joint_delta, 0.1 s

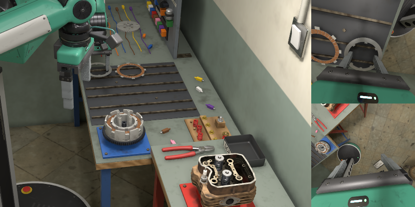R joints 156 81 -132 123 -70 105 -139, 394 -422 503, 0 0 -100, 0 -100 0, 110. L joints 45 91 -115 129 -151 42 1, 179 436 38, 1 0 -100, -91 -40 -1, 66. Torso joints 769. Base. Camera 728 -1354 1138, -14 82 -56, 98 20 5

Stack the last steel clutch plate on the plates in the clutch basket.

R499499500499500499500500 L519485530554531574509503 B500500500
